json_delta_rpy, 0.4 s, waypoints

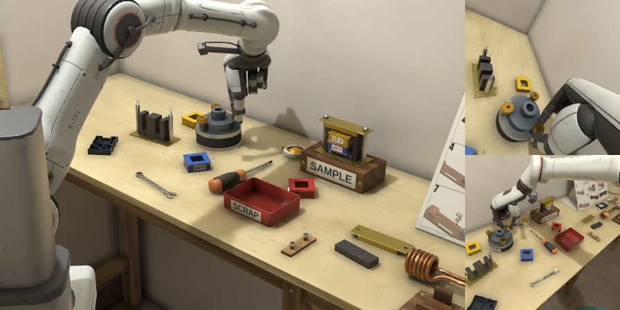R 643 -423 86, 0 -1 -100, 100 5 0, 8, tips 22 46 176, 22 88 178, 10 63 90, -14 59 80, -31 59 73. Base. Camera -1066 -263 799, 90 -8 -43, -8 -100 1

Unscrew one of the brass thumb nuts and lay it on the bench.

{"arm": {"position": {"x": 0.0, "y": -0.1, "z": 0.3}, "rotation": {"roll": 0.5, "pitch": -0.2, "yaw": 20.4}, "grip": 0.00, "thumb": {"thumb_x": -0.9, "thumb_y": 10.0, "thumb_z": -2.0}, "index": {"index_x": 1.5, "index_y": -11.3, "index_z": -3.3}, "middle": {"middle_x": 0.0, "middle_y": 1.4, "middle_z": -1.2}, "ring": {"ring_x": -0.8, "ring_y": 2.9, "ring_z": -1.2}, "little": {"little_x": 0.0, "little_y": 0.0, "little_z": -1.0}}}
